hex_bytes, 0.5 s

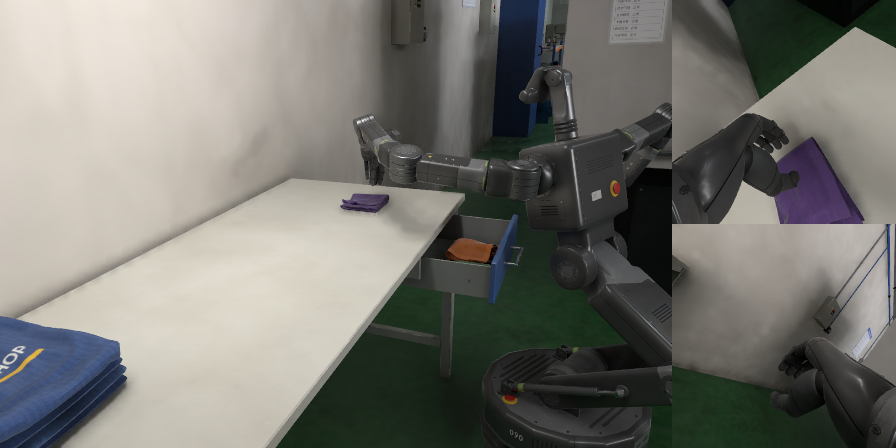R 869 666 2148, -45 71 55, -43 -71 56, 34, tips 15 22 124, 21 72 126, 4 72 125, -12 71 122, -27 74 109. L 128 527 1944, -7 98 -19, -35 -21 -91, 44, tips 15 -17 124, 21 -76 125, 4 -76 126, -12 -77 122, -28 -79 109. Base. Camera 1405, -1 33 94, 100 3 0

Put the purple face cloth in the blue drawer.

800800800800800800A3A8008008008008008008008008008008008008008008007417E98347F881D7B38A6800800800800800800800800800800800800800800800800800800
